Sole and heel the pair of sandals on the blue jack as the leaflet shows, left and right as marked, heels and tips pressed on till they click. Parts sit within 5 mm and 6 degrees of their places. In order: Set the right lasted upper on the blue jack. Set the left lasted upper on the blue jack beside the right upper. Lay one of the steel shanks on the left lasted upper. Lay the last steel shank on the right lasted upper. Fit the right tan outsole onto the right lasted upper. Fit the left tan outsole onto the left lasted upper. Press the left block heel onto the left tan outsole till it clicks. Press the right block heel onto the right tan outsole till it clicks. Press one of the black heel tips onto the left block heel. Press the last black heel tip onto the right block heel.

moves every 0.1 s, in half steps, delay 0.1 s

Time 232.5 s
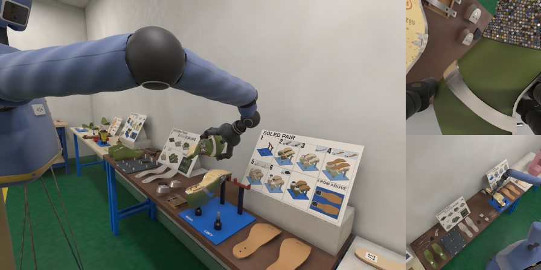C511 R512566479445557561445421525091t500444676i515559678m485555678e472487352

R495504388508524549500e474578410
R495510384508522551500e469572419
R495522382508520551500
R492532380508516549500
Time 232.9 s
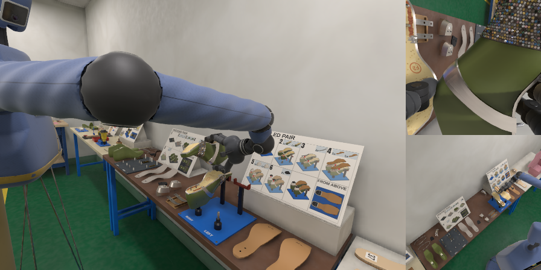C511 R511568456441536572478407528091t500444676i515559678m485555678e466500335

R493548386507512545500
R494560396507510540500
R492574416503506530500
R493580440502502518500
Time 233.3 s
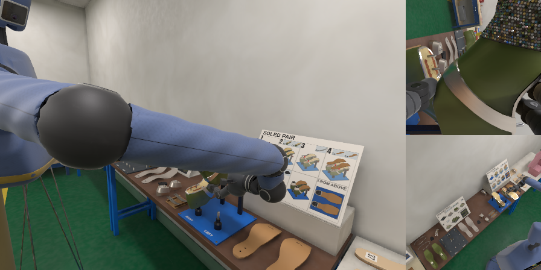C511 R511580432441513580511403524091t500444676i515559678m485555678e458512323

R494574466
R494568485
R496552496
R496536502
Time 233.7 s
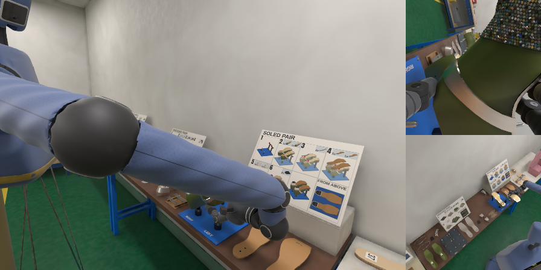C511 R510596424441509580516404523091t500444676i515559678m485555678e460517326

R496516504
R496502502
hold
hold
hold
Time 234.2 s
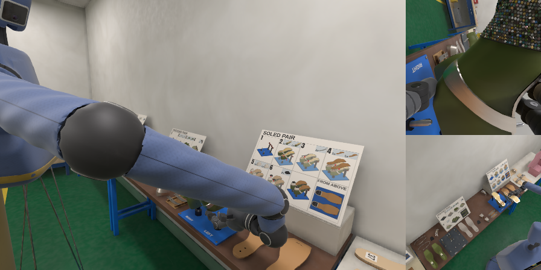C511 R510600424440509580516404523091t500444676i515559678m485555678e461519328

hold
hold
R497494506
R495494507
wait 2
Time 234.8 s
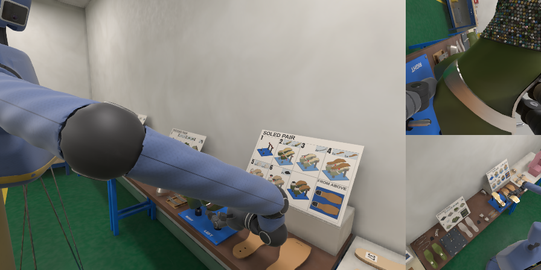C511 R510600425440509580516404523091t500444676i515559678m485555678e461519328

hold
R496496500
R496500500
R496504498500498502500
R494506499
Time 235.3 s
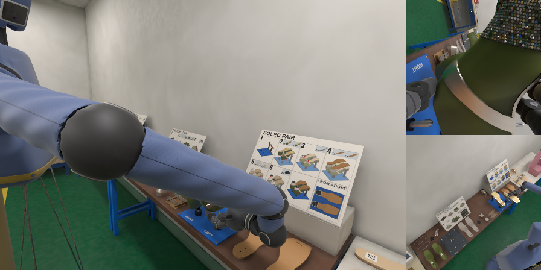C511 R510601424440509580516404523091t500444676i515559678m485555678e461519328

R494506501
R496504500
R496504500
R496506502
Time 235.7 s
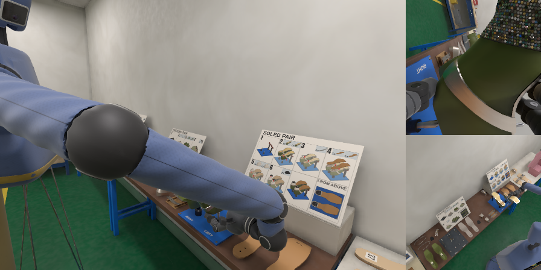C511 R509604424440509579516404523091t500444676i515559678m485555678e462520330

R496506502
R496506502
R496506500
R496506500
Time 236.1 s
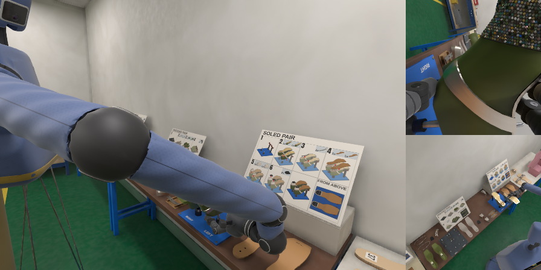C511 R509606424440509579516404523091t500444676i515559678m485555678e462521331

R496506500
R496506500498500500500
R496506500
R496506500
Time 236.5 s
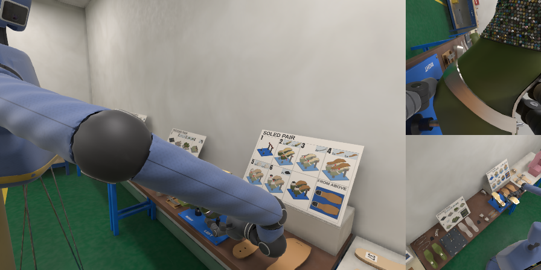C511 R509609424440509579516404523091t500444676i515559678m485555678e462522332

R496506500
R496506500
R496506500
R496506500
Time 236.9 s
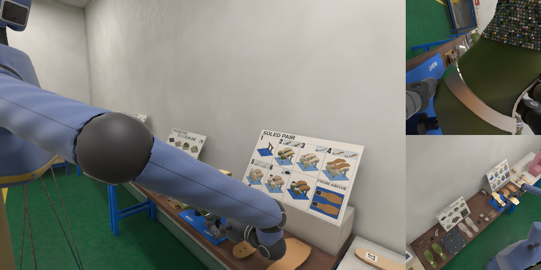C511 R509611424439509579516404523091t500444676i515559678m485555678e463523333

R496508502
R494506501
hold
R496496500
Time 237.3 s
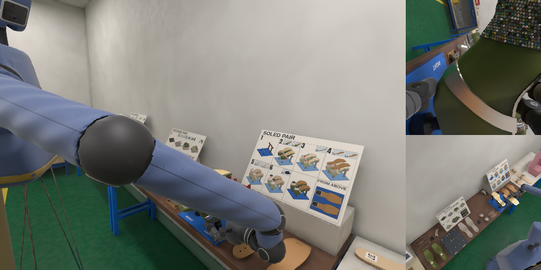C511 R509613424440509579516404523091t500444676i515559678m485555678e463524334

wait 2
R496498500t500526497i500480499m500479498
R498498498t500499500i500500501m500499500
Rt500498500i500501500m500501500
Rt500498500i500502500m500502500
Rt500498500i500504500m500503500
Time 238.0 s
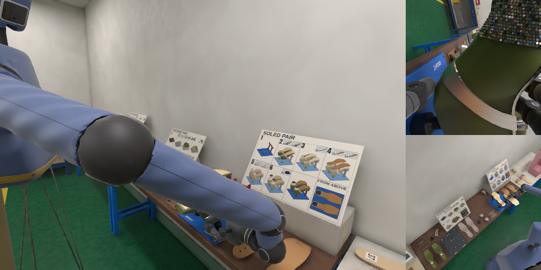C511 R509613424440509579516404523096t500441676i515560678m485558678e463524334

Rt500492500i500508500m500507500
Rt500488500i500507500m500509500
Rt500493500i500503499m500506500
Ri500499499
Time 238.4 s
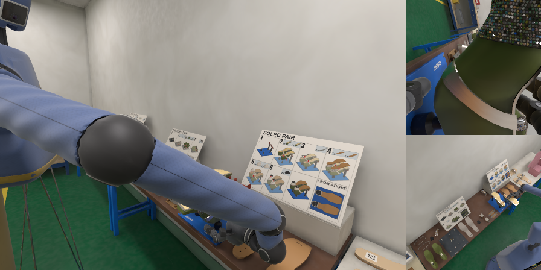C511 R509613424440509579516404524113t500432676i515568678m485565678e463524335

Ri500499500
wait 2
R508494485
R522492467
R533490454
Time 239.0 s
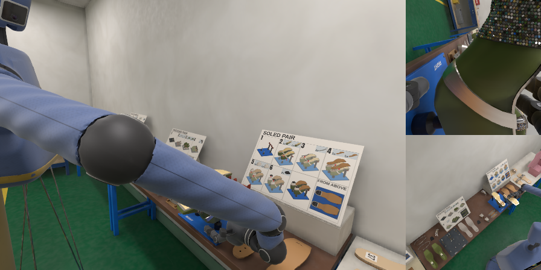C511 R511613421440509579516404524113t500431676i515567678m485566678e464523336

R536486450500500498500
R528480463495500494500
R512472483488500487500
R494464501477500472500
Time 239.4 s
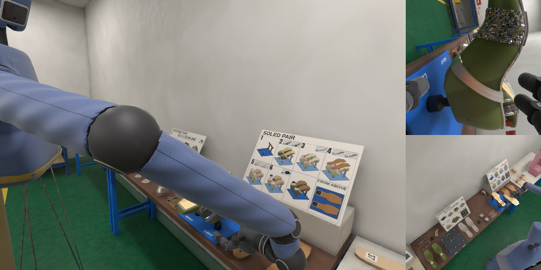C511 R518611412440511579515404525113t500431676i515567678m485566678e465519337

R485458512467500461500
R482458516461500454500
R482462518458498452500
R482466518454496451500
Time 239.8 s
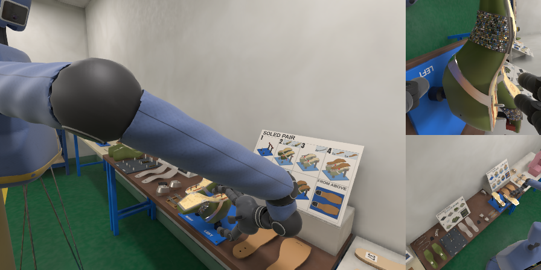C511 R517604414447543573490411545113t500431676i515567678m485566678e460501324

R482468520452496451500e477414474
R480466522452494451500e485416492
R477466525448492450500e495420511
R477466527446492452500e507432529
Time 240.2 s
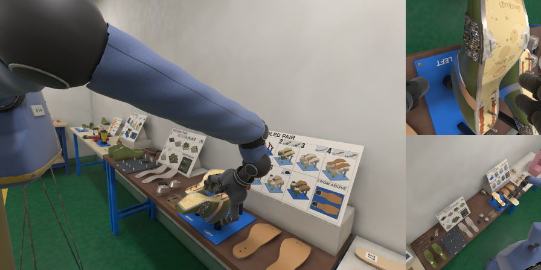C511 R514599417468581550461441570113t500431676i515567678m485566678e454482316

R477470525449492456500e516464536
R479470525455492463500e523476546
R479474525465492474500
R481480524476496483500
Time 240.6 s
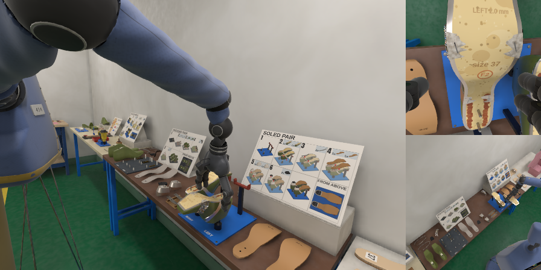C511 R510592421497599515443486581113t500431676i515567678m485566678e456471322

R484494520487498491500
R489504513
hold
hold
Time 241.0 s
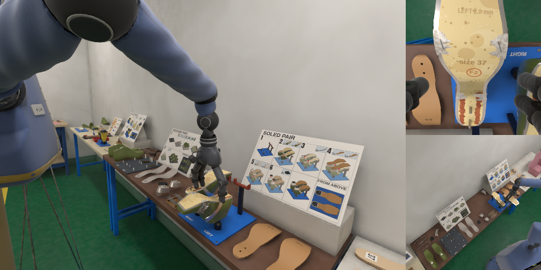C511 R508591425505600504441500581113t500431676i515567678m485566678e459467330

hold
R500514504500498500500t500503501i500498500m500497500
R504534504498498502500t500511501i500489500m500489500
R504546504498498502500t500512500i500488500m500488500
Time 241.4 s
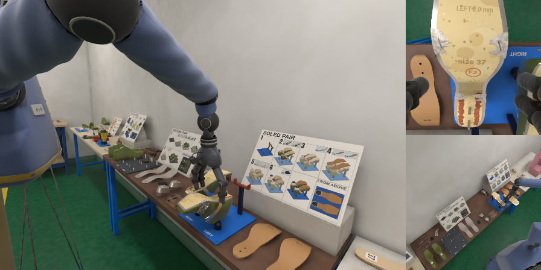C511 R508594426505600504440500580110t500433677i515566678m485565678e461469332

R502550504i500488500m500488500e512524513
R500544502t500505500i500489500m500495500e509522509
R498536502t500504500i500495500m500495500e506520503
R498526500t500506500i500495500m500495500
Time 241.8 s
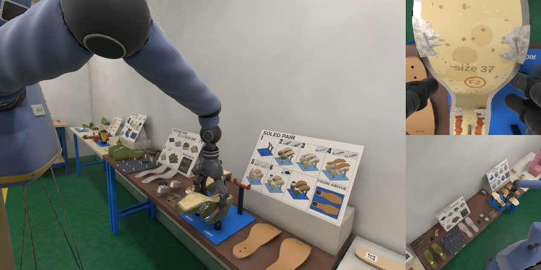C511 R509604426504600503440500580086t500444677i515552678m485553678e462472334

R498518502t500496500i500499500m500499500
R498508502t500509499i500489499m500489499
Rt500504500i500499500m500498500
Rt500514499i500491499m500491499
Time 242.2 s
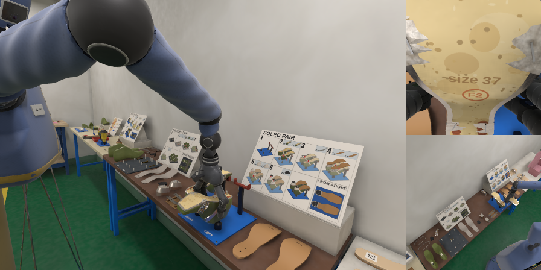C511 R509609426504600503440500580078t500446677i515547678m485548678e463475335

Rt500500501i500504500m500503500
Rt500498500
Rm500505501
Rt500504493i500496493m500496493
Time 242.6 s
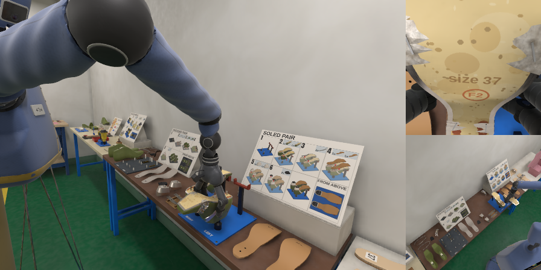C511 R509608426504600503440500580070t500453677i515545678m485545677e463475335

Rt500505493
Rt500505493i500495493m500495493
Rt500504493i500496493m500496493
Rt500504494i500496493m500496493
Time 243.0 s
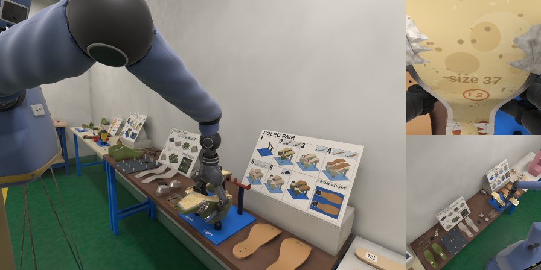C511 R509608426504600503440500580061t500457670i515541671m485541671e463475335

Ri500496493m500496493
Rt500502496i500496494m500496494
Rt500500501i500501500m500496496
Rt500497505m500496498
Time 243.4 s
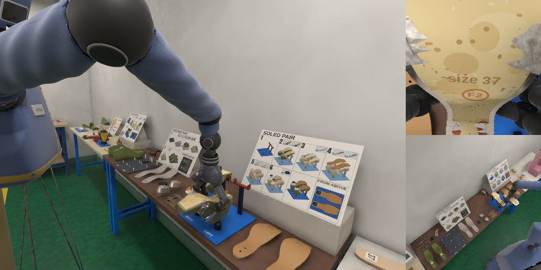C511 R509609426504600503440500580052t500461663i515536662m485535662e463475335

Rt500506501i500495498
Rt500520494i500484494m500488497
Rt500532486i500477490m500481493
Rt500533484i500476490m500478491
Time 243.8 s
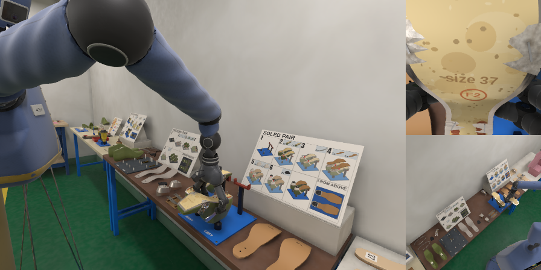C511 R509609426504600503440500580049t500462666i515535662m485533660e463475335

Rt500532483i500475488m500477489
Rt500530481
hold
R496492500
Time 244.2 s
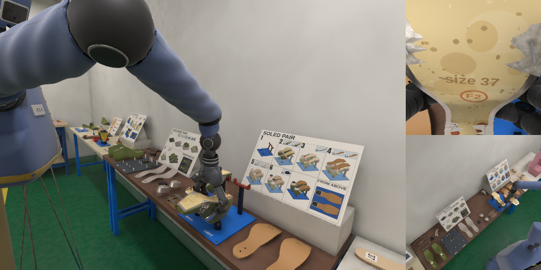C511 R509609426504600503440500580047t500463664i515534660m485532659e463475335

hold
R498492500500498500500
R500492498500488500500
R501490494498478500500
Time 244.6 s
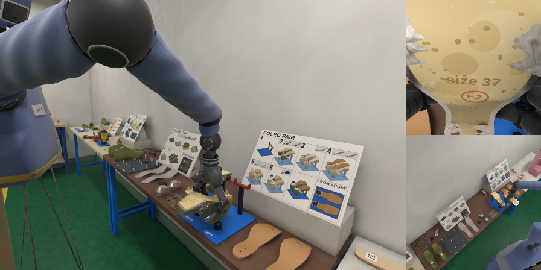C511 R509609426504600504438499578047t500463663i515534660m485532659e463475335

R505490491498466500500
R509490491498454500500e502520496
R511488491496444500500t500530484
R513486490494440503500
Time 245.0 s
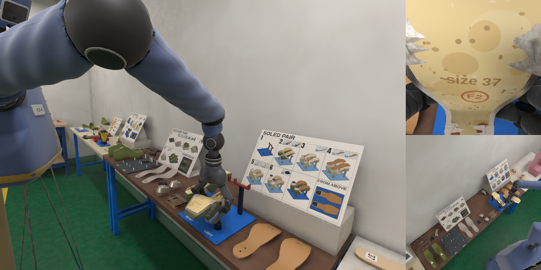C511 R511609424502600504418500557047t500463663i515534660m485531659e463476334

R516482496494436501500
R516482498494436501500
R516480498494436499500e507476527
R516476500496434498500e506492517
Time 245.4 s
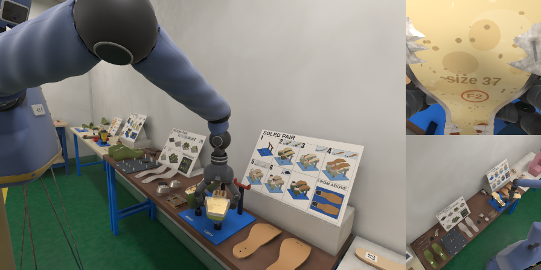C511 R516607422500600501401500511047t500463663i515533660m485531659e464474337

R516478502498434500500e505510506
R515482504500436500500e505504509
R513486507500436500500e506492519
R513488509498434498500e509490527
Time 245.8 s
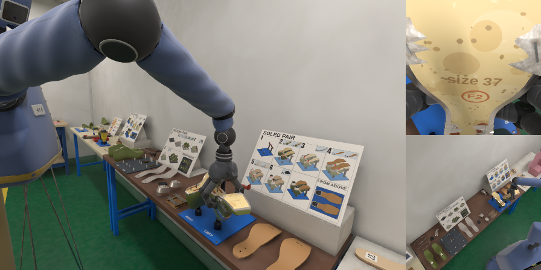C511 R520604423500600500407500462047t500463663i515533660m485531659e465472339

R512490513498434498500e511506523
R510492513500434500500e510516515
R510494513500434500500
R508494515500436500500
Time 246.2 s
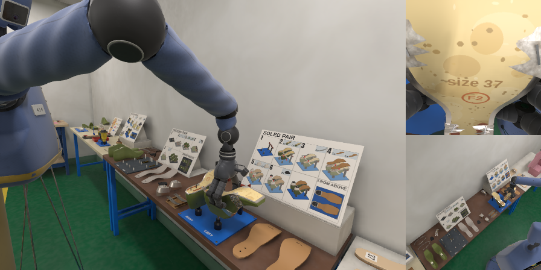C511 R524604426501600500442501418047t500463663i515533660m485531659e466472344

R504492518498436500500e511508525
R502492518498438500500e510516519
R500494518500442500500
R498494516500446500500
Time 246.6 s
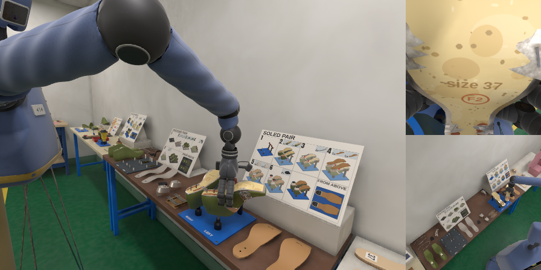C511 R526603429500600500480500402047t500463663i515533660m485531659e467472346

R496494517498448498500
R496494517498450498500e508508519
R494494517500454500500e507522507
R491494513500458500500
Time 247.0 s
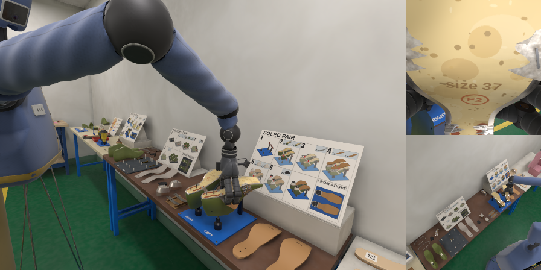C511 R526604433501600500519500402047t500463663i515533660m485531659e468471350

R491494511500460500500t500530486i500477491m500477490
R491492513500462500500
R491492511500466500500
R491494511500470500500
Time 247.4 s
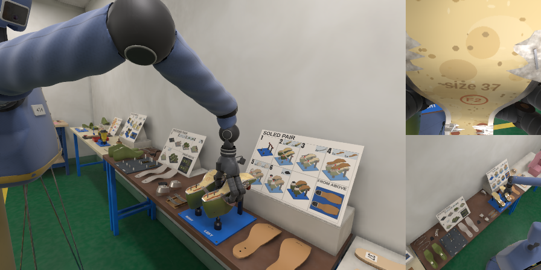C511 R525604435501600501548500412047t500463663i515533660m485531659e469472351

R491494509500474500500
R491494507500478500500
R493502505500484500500
R494512503500490500500
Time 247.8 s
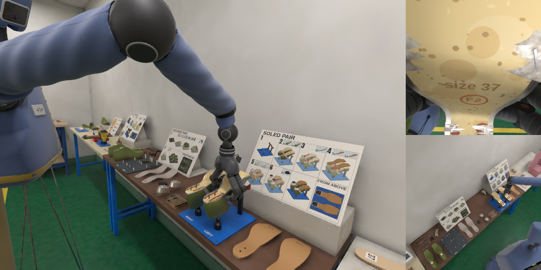C511 R524604437501600501564500423047t500463663i515533660m485531659e469470353

R494518503
R496518500
R496514498
R494510499m500477489
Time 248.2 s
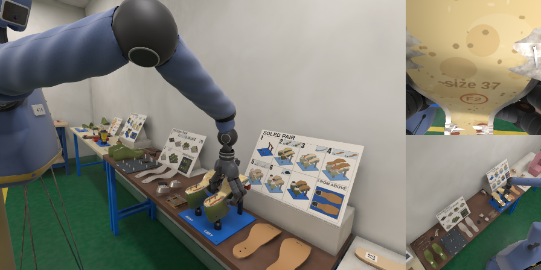C511 R524608437501600501566500425047t500463663i515533660m485531659e470472354

hold
hold
R492504497t500523491i500483494m500482493
Rt500508497i500494498m500493498
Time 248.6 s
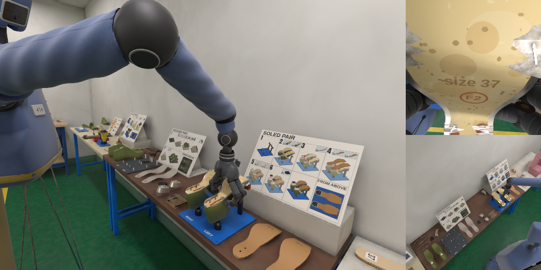C511 R524609437501600501566500425047t500463663i515533660m485531658e470473354

R492502497t500499501i500500501m500500501
Rt500499502i500502500m500502500
Rt500497506i500503503m500503503
Rt500497506i500504505m500503505
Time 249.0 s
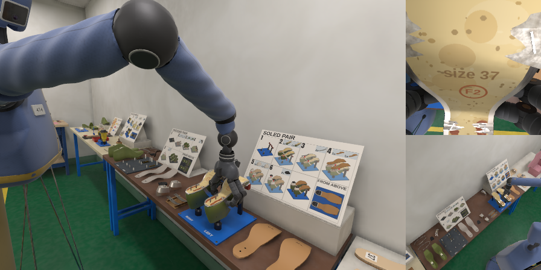C511 R524609437501600501566500425052t500460665i515535661m485533659e470473354

Rt500493508i500508511m500508513
Rt500497503i500506509m500506510
Rt500499500m500505506
Rt500499499
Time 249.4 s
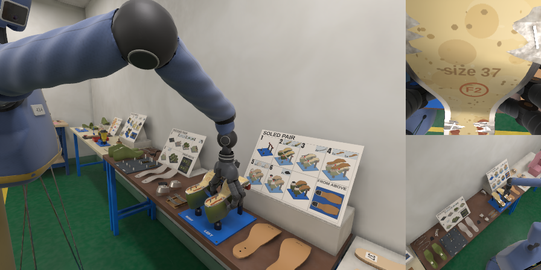C511 R524610437501600501566500425065t500455673i515543671m485541671e470473354

Rt500501498
hold
hold
hold
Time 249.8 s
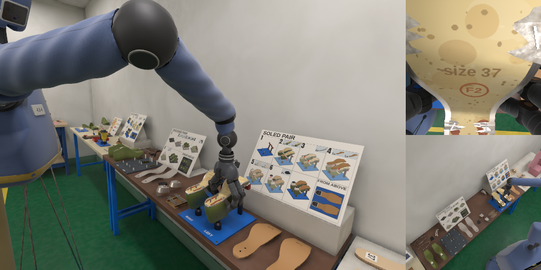C511 R524610437501600501566500425064t500456670i515543672m485542672e470473354

hold
R498496500
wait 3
R498476500
R496454500
R494438503e494470501
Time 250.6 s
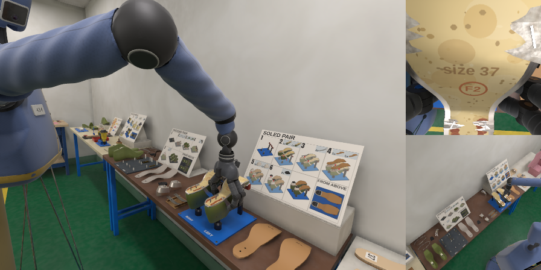C511 R524607437501600501566500425064t500456670i515543672m485542672e469471353

R493434505e492464501
R476442517502506498500e491474491
R453454530503516492500
R431464544510532483500
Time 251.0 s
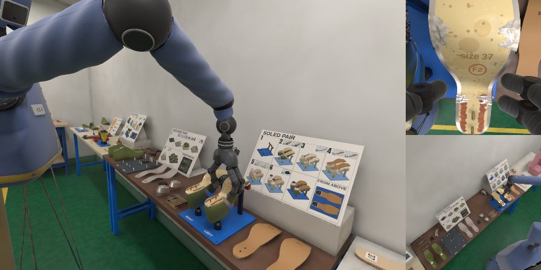C511 R521595438502600502564500423064t500456670i515543672m485542672e467465351

R412470556517548476500
R406478557524556477500e491530459
R410486557526558479500
R416496556525558487500
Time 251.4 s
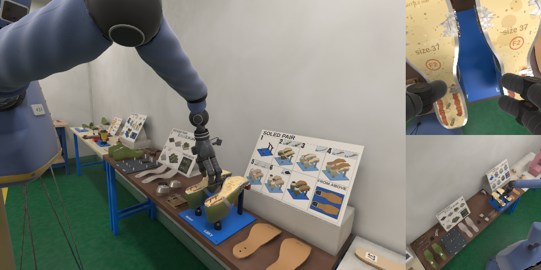C511 R505589450520598510536502407064t500456670i515543672m485542672e465466343

R420502557526560495500
R420510555524560501500
R420518555519562512500e523512560
R418528556516564520500e527516573
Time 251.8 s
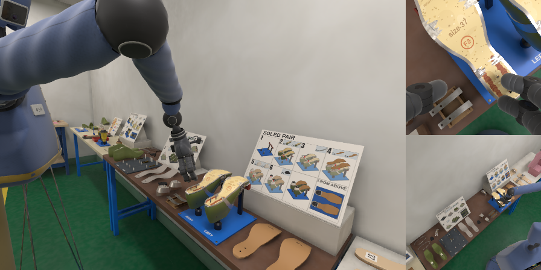C511 R485590463531594515486520403064t500456670i515543672m485542672e469470353

R422546557509564529500e528528585
R430568554502564536500e528544589
R446582542496556539500e525562574
R463588528492544535500e520570554
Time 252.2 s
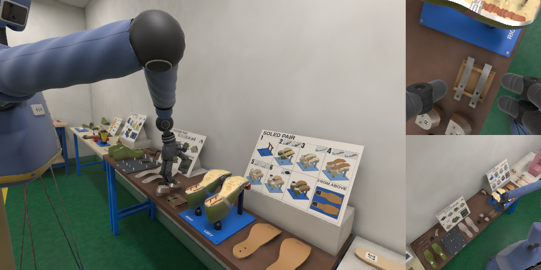C511 R470600474518598509443518420064t500456670i515543672m485542672e474475368

R480582516493526525500e513564541
R489570509496508515500e507554527
R494552503499500506500e504540514
R496536500500500502500
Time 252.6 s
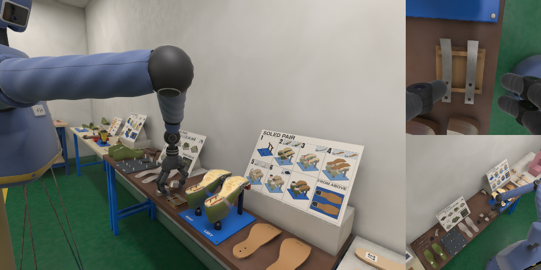C511 R465620478499600501425500434064t500456670i515543672m485542672e477490380

R498518502500500500500
R498504502
hold
hold
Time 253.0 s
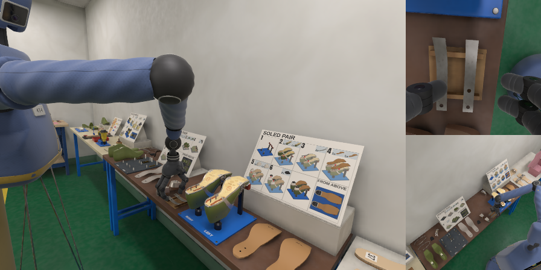C511 R465624478499600501425500434064t500456670i515543672m485542672e478491380

R500504502t500504496i500493490m500493490
R502512502t500511489i500488488m500488488
R502516502t500511489i500489490m500489490
R500516502t500507493i500490496m500490496
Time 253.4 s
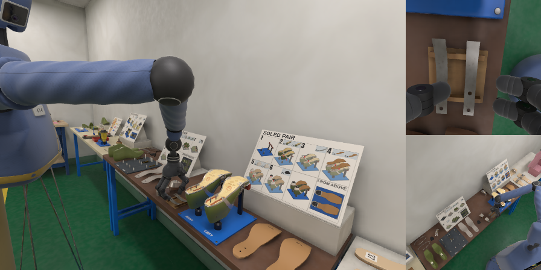C511 R465626478499600501425500434047t500464663i515533662m485533662e478492381

R500514502t500503497i500494499m500494499
R498514502500500498500t500502500i500496500m500496500
R498516502t500503500i500498500
R498516500t500497502i500497500m500497500
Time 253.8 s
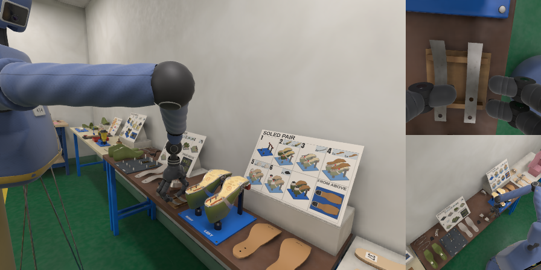C511 R466631478499600501425500434033t500470658i515526660m485525660e478496382

R498514500t500506497i500493497m500493498
R498514500t500503499i500498500m500499500
R498514500t500509497i500496498m500496498
R498512500t500500501i500504501m500504501
